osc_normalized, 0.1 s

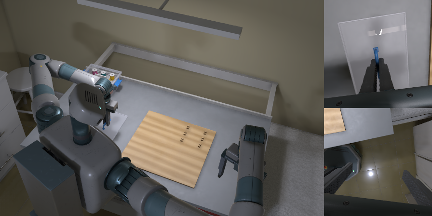R 334 -502 363, 0 0 -100, 0 -100 0, 128. L 422 304 51, 0 0 -100, 33 -95 0, 7. Base. Camera -431 -724 1431, 57 44 -69, 64 -77 4

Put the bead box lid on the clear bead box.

[-0.002, -0.002, 0.000, 0.000, 0.000, 0.000, -1.00, 0.057, 0.071, 0.092, 0.000, -0.003, -0.056, 1.00, 0.000, 0.000, 0.000]
